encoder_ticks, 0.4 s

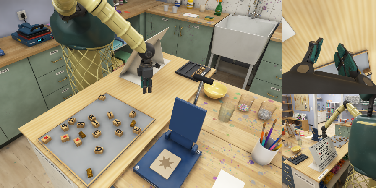R joints 125 32 25 110 112 42 4, 697 -243 88, 0 1 -100, 72 -69 0, 46. Torso joints 755. Base. Camera 1212 -1014 770, -46 64 -62, 81 58 0
3474,2410,2338,3297,3328,2528,2094,46,755,0,0,2048

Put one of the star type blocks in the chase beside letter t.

3564,2551,2204,3331,3289,2530,2102,46,757,0,0,2048
